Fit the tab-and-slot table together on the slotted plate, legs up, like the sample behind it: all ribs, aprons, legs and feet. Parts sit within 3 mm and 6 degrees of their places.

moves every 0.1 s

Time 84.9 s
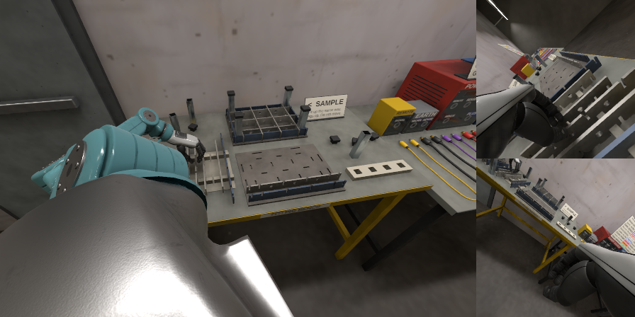C544 R633596213500600501501499600013t515533624i521561625m505560625e592536133 L458634387514599502403514481011t515467625i521440625m504440625e416578316 E562544

L500504499
L500509499
L499514499
L500515500
L500510500
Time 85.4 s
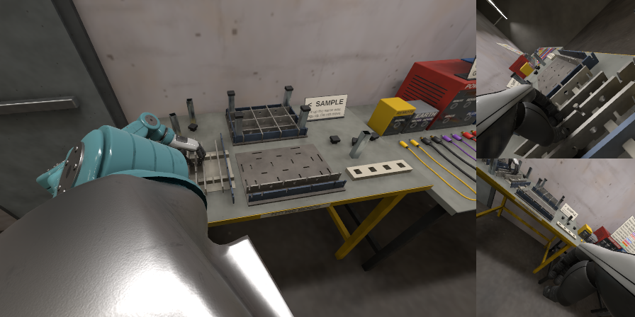C544 R633596213500600501501499600013t515533624i521561625m505560625e592536133 L458639387514599502403514481011t515467625i521440625m504440625e418580316 E562544

L500505500
L499504500500500501500m500499501
hold
Lt500494500i500505500m500503501
hold
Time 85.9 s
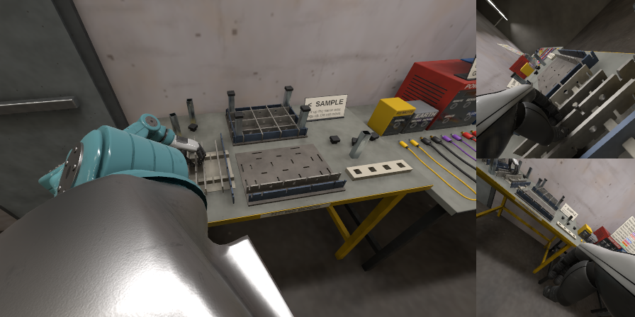C544 R633596213500600501501499600013t515533624i521561625m505560625e592536133 L458639387514599503403515481007t515464625i521442626m505442625e418580317 E562544

Lt500494500i500505500m500504501
Lt500500499i500505500m500504501
Lt500500499i500505500m500505500
Lt500496499i500502499m500501499
Lt501487497i499506497m500501498
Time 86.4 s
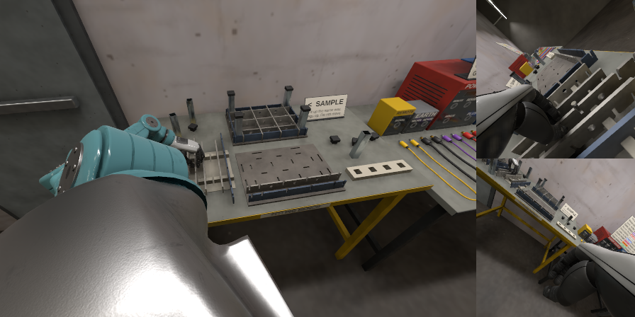C544 R633596213500600501501499600013t515533624i521561625m505560625e592536133 L458640387514599503403514481002t515463625i521446626m505446625e418580316 E562544

Lt502479493i499510495m500503497
Lt503475490i499515493m500506496
Lm500507496
L501496500t503478491m500507497
L501491499
